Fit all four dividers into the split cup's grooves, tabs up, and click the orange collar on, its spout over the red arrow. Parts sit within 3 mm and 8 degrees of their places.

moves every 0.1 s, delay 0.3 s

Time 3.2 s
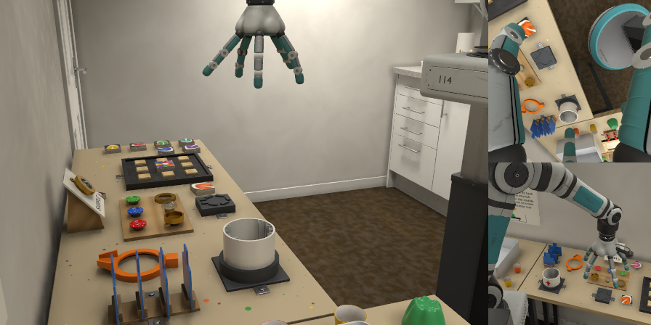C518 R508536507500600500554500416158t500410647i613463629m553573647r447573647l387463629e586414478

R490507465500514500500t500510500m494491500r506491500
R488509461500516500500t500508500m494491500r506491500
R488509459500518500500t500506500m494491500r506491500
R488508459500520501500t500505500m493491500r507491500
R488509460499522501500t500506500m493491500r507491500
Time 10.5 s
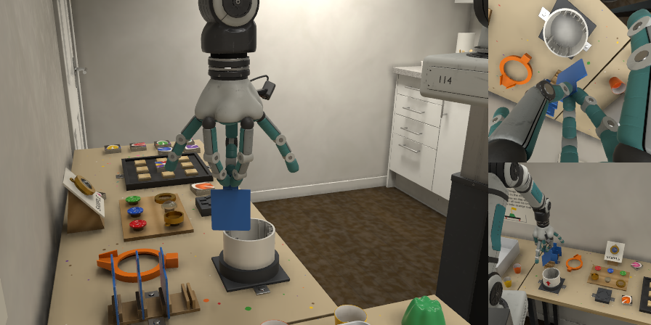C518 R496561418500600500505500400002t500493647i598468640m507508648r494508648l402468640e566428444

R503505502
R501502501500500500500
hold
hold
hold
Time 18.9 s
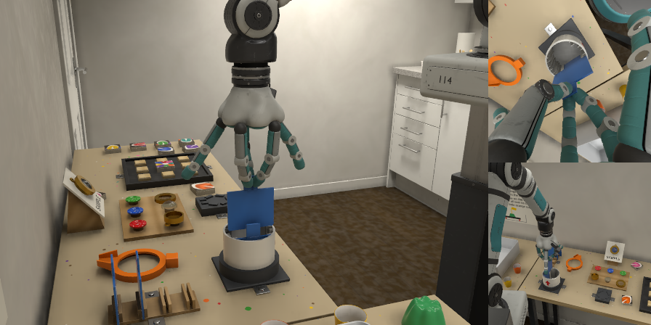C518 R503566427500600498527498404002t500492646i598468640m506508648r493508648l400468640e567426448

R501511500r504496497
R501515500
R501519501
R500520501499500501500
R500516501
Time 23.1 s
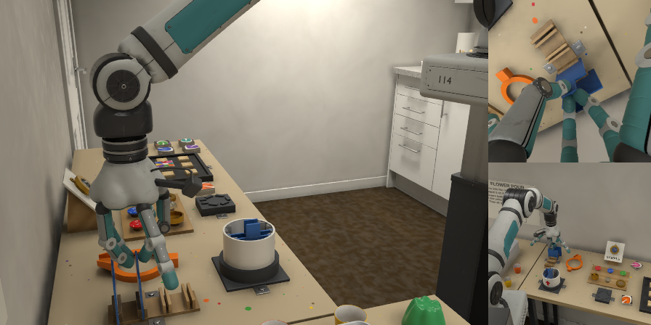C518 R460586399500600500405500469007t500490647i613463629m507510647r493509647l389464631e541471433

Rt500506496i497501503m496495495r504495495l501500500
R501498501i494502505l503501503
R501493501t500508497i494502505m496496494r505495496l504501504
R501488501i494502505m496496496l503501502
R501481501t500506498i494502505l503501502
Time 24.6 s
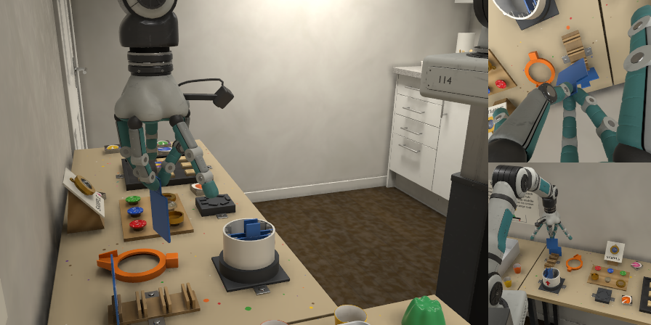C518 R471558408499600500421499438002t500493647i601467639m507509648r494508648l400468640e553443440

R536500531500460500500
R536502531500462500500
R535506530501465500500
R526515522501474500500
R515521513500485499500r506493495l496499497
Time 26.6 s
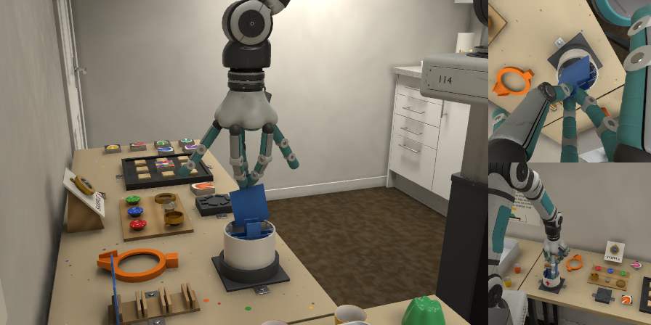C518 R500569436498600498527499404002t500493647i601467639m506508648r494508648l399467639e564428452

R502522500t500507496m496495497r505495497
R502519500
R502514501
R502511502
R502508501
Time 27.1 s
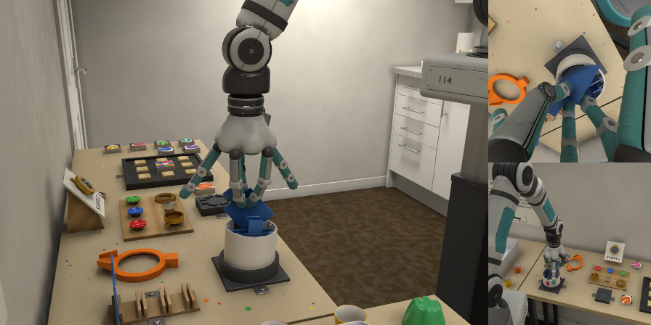C518 R500580436499600498527499404002t500493647i601467639m505508647r493507647l399467639e558434451

R502506501
Rt500504498
hold
hold
R503501502t500502499m498496498r503497498l498499499
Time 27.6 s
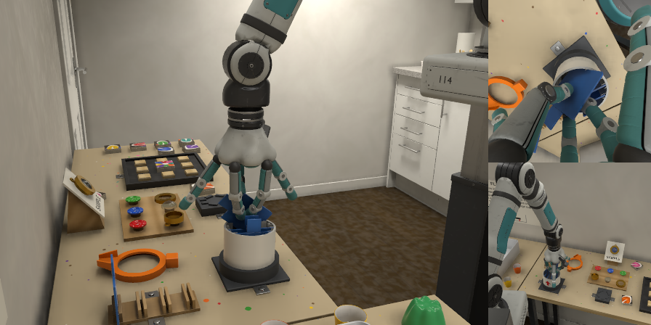C518 R500584436498600498527499404002t500495646i601467639m505509648r493508648l399467639e556436450

R503499501t500501500m499500500r501500500l499500500
R502498501t500499500m500501500r500501500
R500497500m501501500r500501500l501500501
R499495499t500499499r500500499
R498495499t500499499m501500499r499501499
Rt500494499i501500499m502503499r498503499l499500499
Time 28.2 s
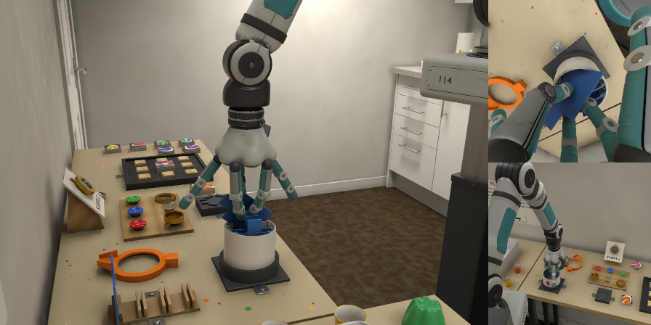C518 R500584436498600498527499404004t500494647i601467639m505511649r492510649l398467639e556436450

R500498500t500492500i506498495m502502499l494498495
Rt500494501i509497493m502501499r500502499l492497494
Ri509497492l491497492
R500499500i507498494r501500499l493498494
R496497499502502497500i503499497l495498495
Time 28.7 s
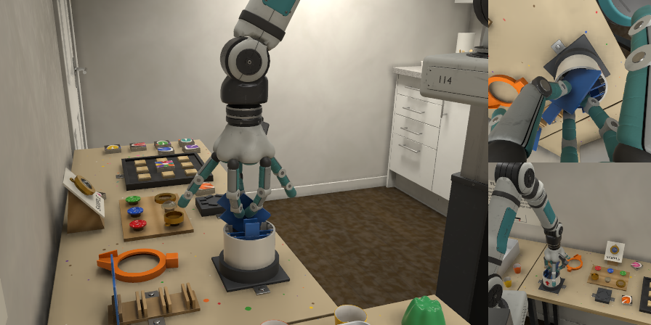C518 R499583435499600498527499404011t500488646i602467638m508512647r490512648l398467639e556436450

R491494498504503492500i504499496
R488493497506503488500
R488493496508504487500l499500499
R488493496508504486500
R488493496508504486500
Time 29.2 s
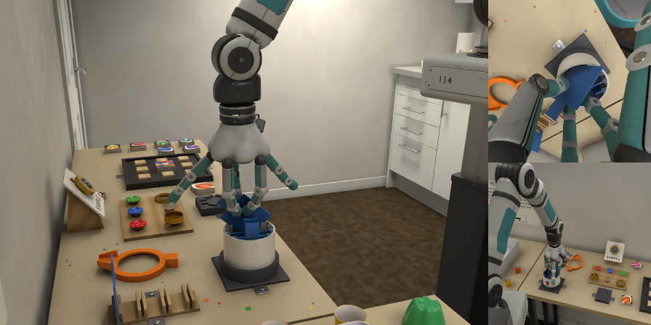C518 R497581435504600501525500403014t500485647i609465633m509512647r491512647l388464630e555438449

R490494497506503489500
R493496498504502493500
hold
R500498500
hold
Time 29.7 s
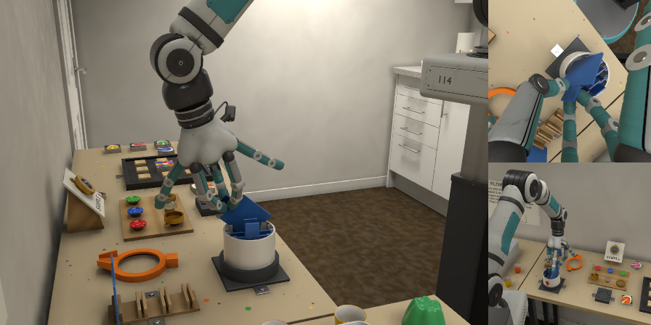C518 R491578432528595514519509402014t500485647i610465632m509512647r491512647l388464629e547450444

hold
hold
hold
R503500501499500504500t500504500m498497500r502497500
R504500502498500508500t500505500m497496500r503496500
R503499501498500506500t500505500m497495500r503496500
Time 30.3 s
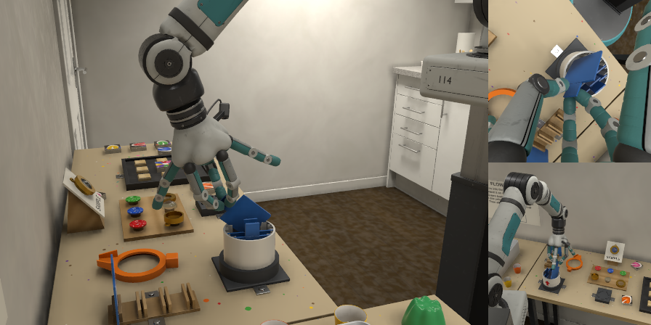C518 R490577432531594516519510402014t500485647i610465632m509512647r491512647l388464629e546452444

R502499501t500506500m497495500r503495500
Rt500505500m496494501r504495500
R500499501t500502500m495494502r505494502
R501497501t500503497i503499497m497497496r503497497l500500501
R501494501t500506496i500499500m496495494r504496495l503501503
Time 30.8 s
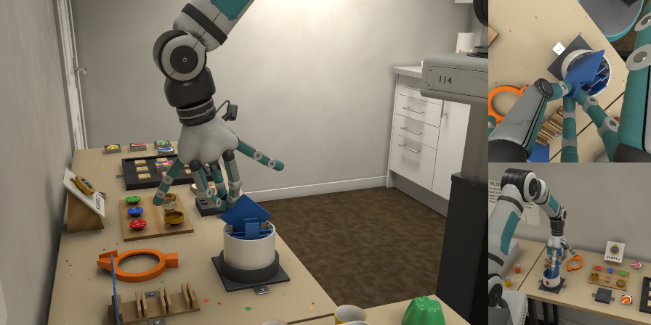C518 R491578432524596513518509402005t500491647i610465632m507509648r493509647l388464629e548448445

R502491501500500501500i498500502m496496494l505502505
R503488501500500503500t500505497i497501502l506502505
R505484501498500507500i497501503l506502505
R507482502497499510500i497501502r503496497l506502505
R508482503496499513500i495502504l506502505
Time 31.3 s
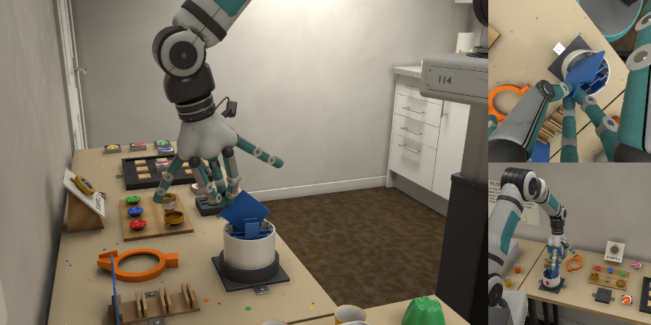C518 R491576433523596513518509402002t500492647i609465633m507508648r494508648l389464631e549446445

R508484503496499516500
R509487504496499517500i496501503r504496496l503501502
R510490504495499517500
R510493504493499517500
R509496504492499516500l501500500
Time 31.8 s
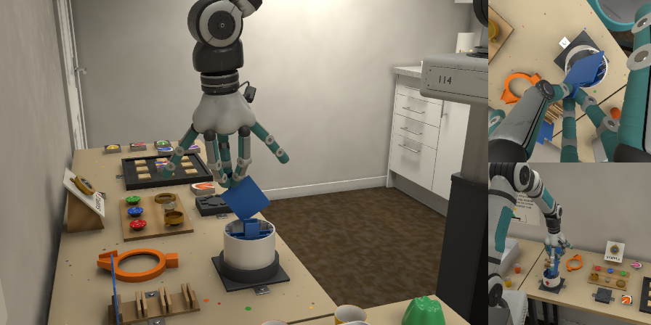C518 R493567433503600508517507402002t500492646i603467638m506508648r493508648l398467638e560432448

R510499505492499516500
R510501504493499517500r504496497l502501501
R511503504496499517500
R511503504498500517500
R508503503499501513500
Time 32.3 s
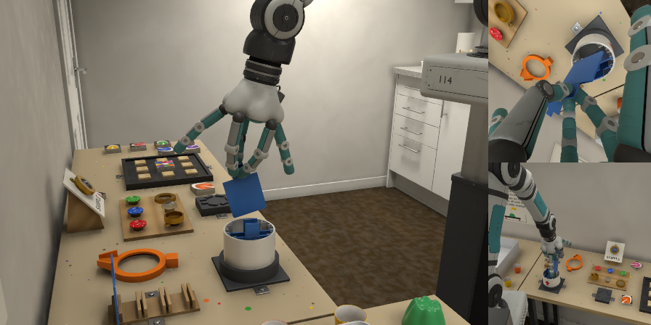C518 R498564435472596494518499402002t500493646i601467639m506508648r493508647l400468639e573421453

R505502502500501509500
R503501501
hold
hold
R500501502500500499500
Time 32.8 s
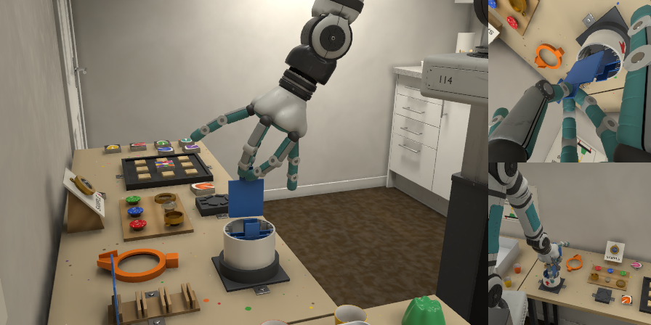C518 R501566436448585490518500402002t500493646i601467639m506508648r493508647l401468640e575420453

R500503502500500498500
R500504501
R501503501499500499500
R501501501
hold
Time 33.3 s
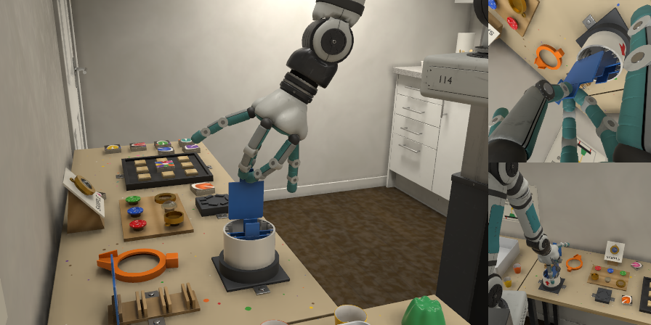C518 R501567437449585490518500402002t500493646i601467639m506508648r493508647l401468640e574420453

hold
hold
R500500500501500499500
R500501500
R501502500
R501503501
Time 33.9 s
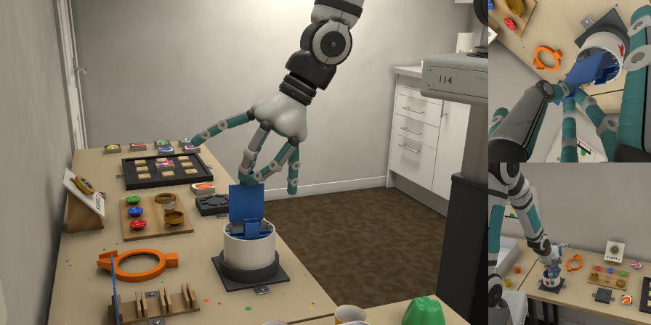C518 R501568437450586490518499402002t500493646i601467639m506508648r493508647l401468640e573421453

R501504501
R501505501
R501507501
R501510501
R501514501
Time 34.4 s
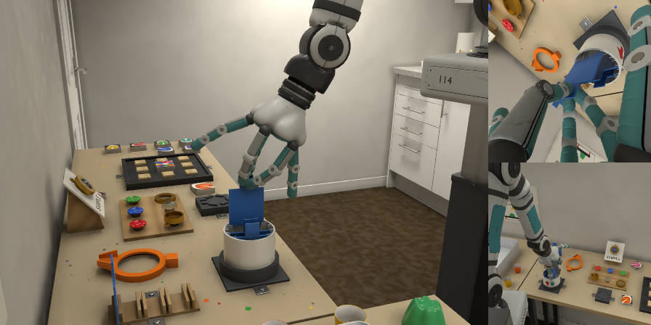C518 R501570436450586490518500402002t500493646i601467639m506508648r493508647l401468640e572422453

R501518500
R501520500
R501519501
R501517501
R501513501
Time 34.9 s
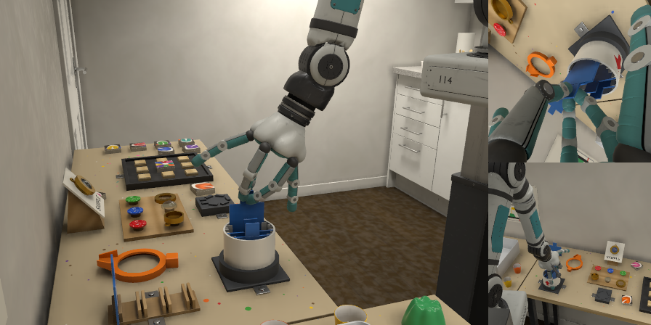C518 R501578436450586490518500402002t500493646i601467639m506508648r493508647l401468640e566427451

R501508501
R501504501
R500502501
hold
hold
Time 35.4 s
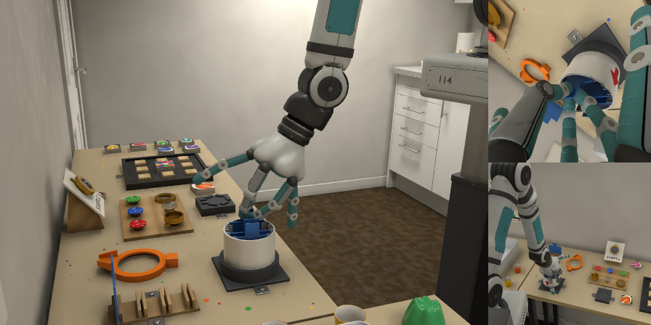C518 R501586436450586490518499402002t500493646i601467639m506508648r493508647l401468640e559433449

hold
R501498500t500502499m498497498r502498499
R501495500t500499500m500499500r500499500
R501488501499500497500m500501500r500501500
R500482501499500494500t500499500m500501500r500501500
R496482499500501491500m501501499r499501499
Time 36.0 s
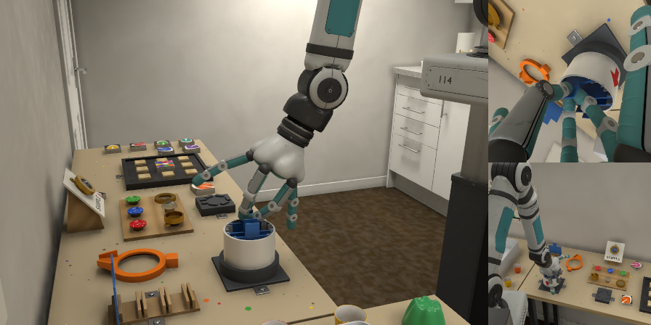C518 R501586436450586490518499402003t500492646i601467639m506508648r493508647l401468640e558433449

R492485495501502489500t500499500r499501500
R489486491501502487500t500496500m503503500r498503500
R478490483499511483500t500496499
R465494475499522480500t500496499m502503500r499502500
R461498471500529482500
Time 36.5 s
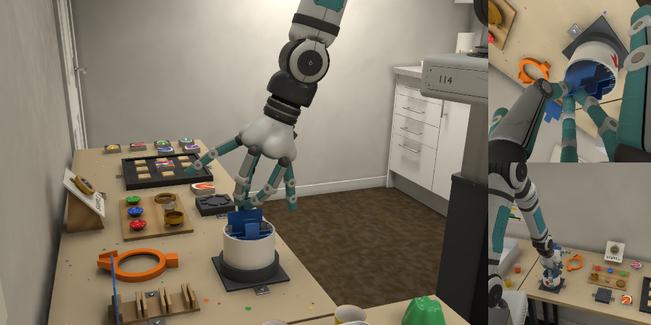C518 R499578435464593491516497401007t500490647i601467639m508509647r492509647l401468640e564428451

R463500471501531486500i505498496l494498496
R464500473501533490500t500500501i508497493m499500500l490496493
R463500472499537492500i509497493l489496492
R461501471497539494500i508498494m499500499r501500499l492497493
R460501469497538497500i505499496l495498495
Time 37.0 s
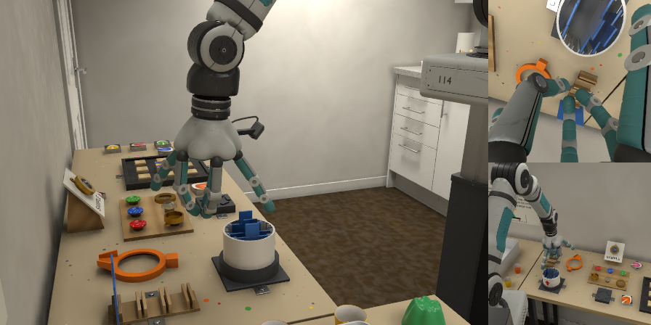C518 R482576420492600501470499405014t500485646i603466638m510512647r491512647l399468639e555439444

R460501469498536500500i502500498
R463503472499531501500i502499498
R468505476499525501500
R478512483499517501500i503499497
R487517490500510501500i501500498
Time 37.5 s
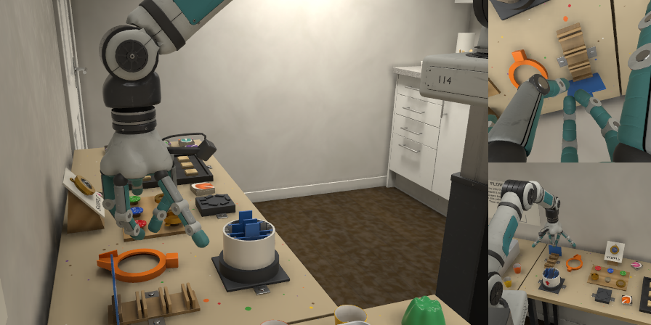C518 R461578403501600501415501447013t500486647i611464631m509512646r492511646l388463630e544461436

R494515496500505501500
R498509500i502499498
hold
Ri504499496
Ri501500498
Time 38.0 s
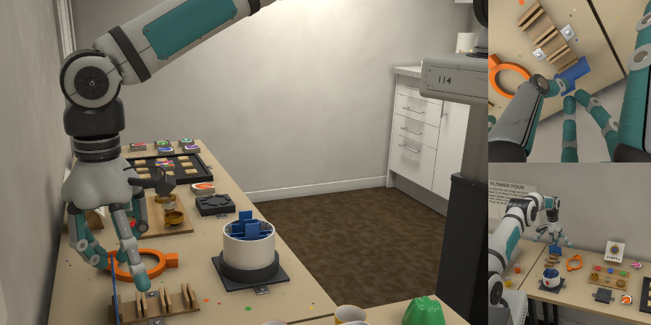C518 R452585396501600501405501468013t500486647i610464632m509512646r492512646l388463629e539482432

hold
Rt500502500m499499500r501499500
Rt500505500m497496500r502497500
Rt500505500
Rt500506500m497496500r503496500
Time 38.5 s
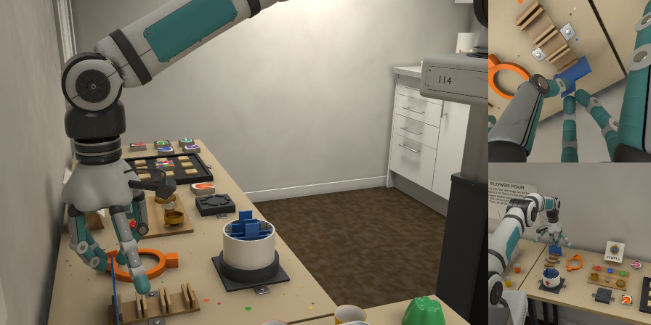C518 R452585396500600500405500468013t500486647i609465632m509512646r492512646l388463629e539482432

Rt500506500m497496500r503496500
Rm496495501
Rt500502499m498498499r502499499
Rt500505496i502499498m496496496r503496497l503501503
Ri499500500l505502504
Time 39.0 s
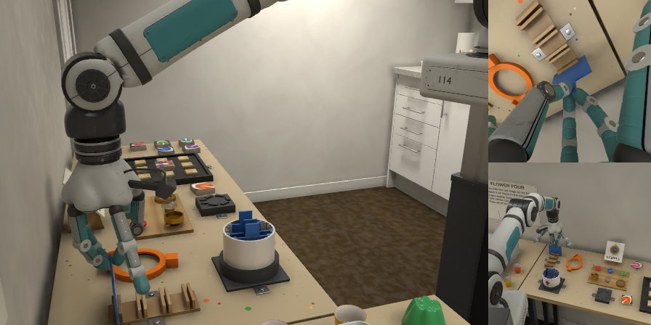C518 R452585396500600500405500468004t500492648i609465633m507509648r493508648l388463629e539482432

R501494501t500508496i498501502m495494496r505495497l506502505
R501487501t500507497i498501502l506502505
R501481501l505502504
R502477501i499500500l505502504
R503465502500496500500l506502504
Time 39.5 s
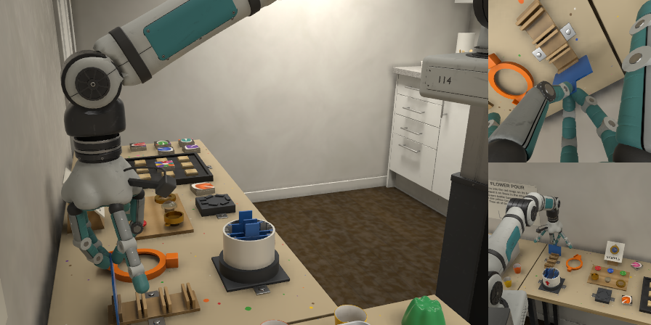C518 R452584396500600500405500468002t500493647i605466636m506508648r493508647l393465633e539482432

R508456505500491500500
R518454512500483500500i496501503l505501503
R529459520500474500500i494502504l503501502
R538471526500468500500
R543485530500465499500
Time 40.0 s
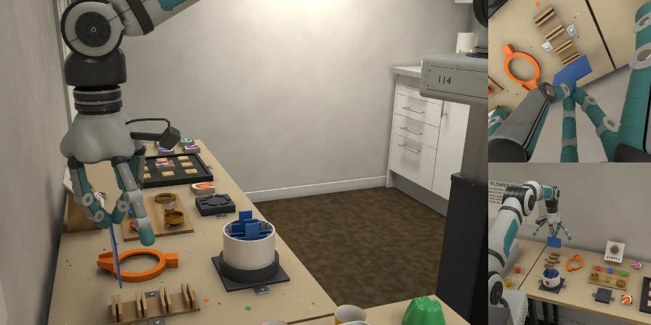C518 R454567398500600500409500459002t500493647i604466636m506508648r494508648l400467639e542469433

R546495532500462499500
R548498533501461499500
R549499533501461499500
R549500533500463499500
R546503532500467500500
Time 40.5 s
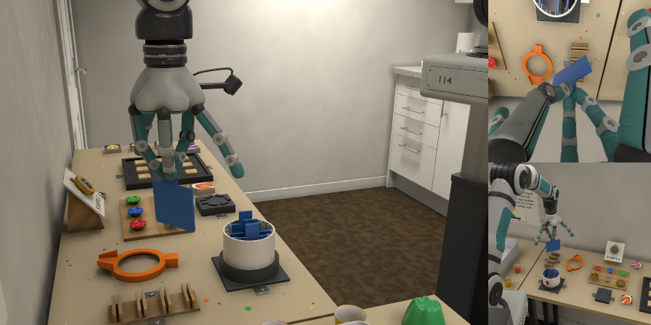C518 R476556413499600499452499412002t500493647i598468640m506508648r494508648l402468640e555440441

R541507529500472500500
R529514520501480499500
R516520511501489499500
R507518505500495499500
R503511502
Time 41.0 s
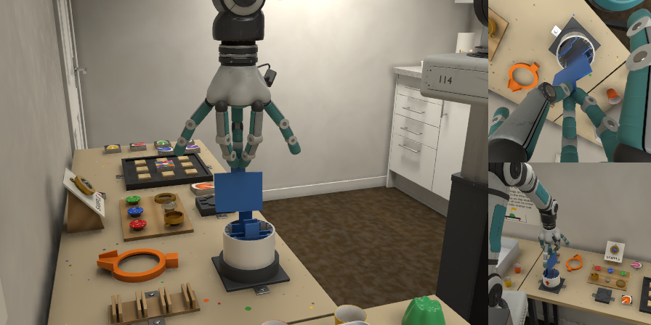C518 R499559430499600499511499401002t500493647i598468640m506508648r494508648l402468640e569425450

hold
R501500501
hold
hold
R500499501499499502500
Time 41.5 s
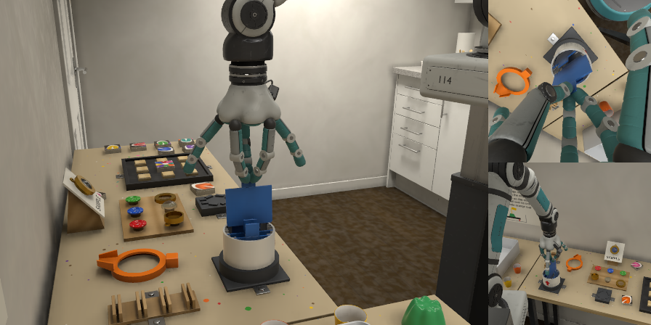C518 R502565432500600500518500402002t500493647i598468640m506508648r494508648l402468640e567426450

R500500501498497503500
R501500502498498502500
hold
hold
R500499500
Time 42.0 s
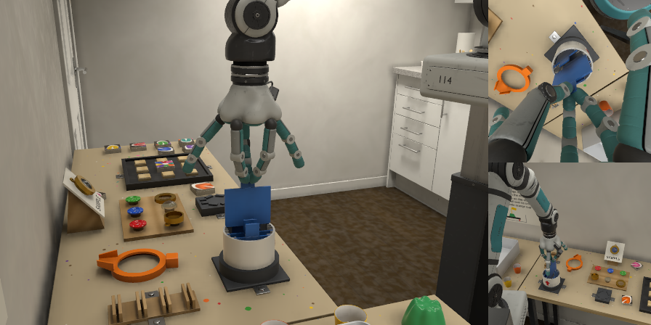C518 R502566432498600498521498402002t500493647i598468640m506508648r494508648l402468640e567426451

hold
hold
R501499500
hold
R501499500m495495496r504494496
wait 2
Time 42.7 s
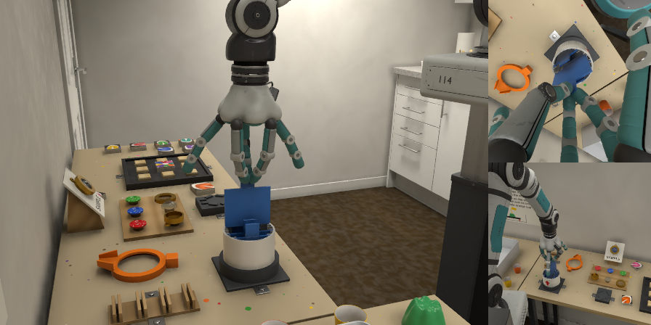C518 R501566432498600497520498402002t500493647i598468640m506508648r494508648l402468640e567426451

R501501501499499500500
R501503501
R501506501
R501507501
R501511501
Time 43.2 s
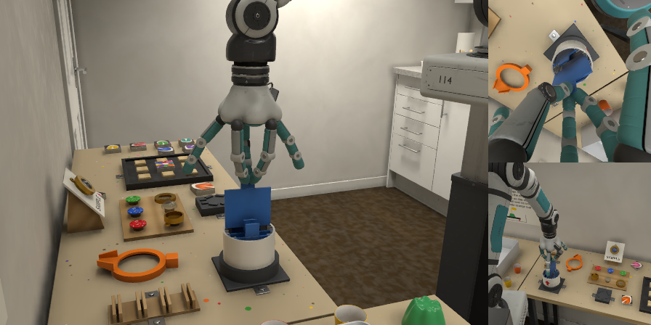C518 R502566432498600497521497402002t500493648i598468640m506508648r493508647l402468640e567426451

R502517501
R502521501m497495498r505495497
R502522501
R502520501
R502516501m496494496
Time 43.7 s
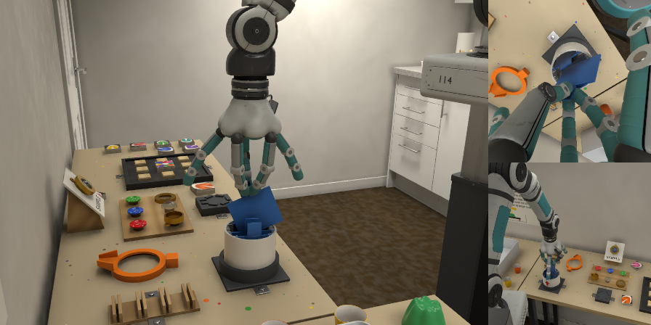C518 R501572432498600497521497402002t500493648i598468640m505508647r493507647l402468640e564428450

R502512501
R503510501
R503508501
hold
R504504501m498495497r506496496
